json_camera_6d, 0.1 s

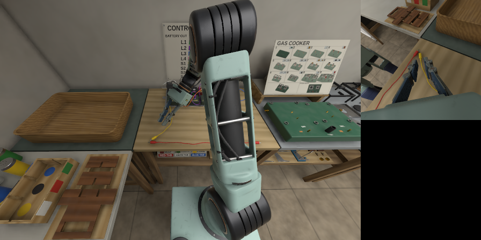R -87 1 616, -55 80 24, -69 -60 42, 21. Base. Camera 564, 0 -65 -76
{"arm": {"position": [-0.087, 0.001, 0.616], "rotation": [-0.476, -0.062, -0.877, -0.687, -0.596, 0.415], "gripper": 0.021}, "base": [0.000, 0.000, 0.000]}

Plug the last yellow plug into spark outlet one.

{"arm": {"position": [-0.093, 0.026, 0.630], "rotation": [-0.457, -0.199, -0.867, -0.642, -0.601, 0.476], "gripper": 0.021}, "base": [0.000, 0.000, 0.000]}
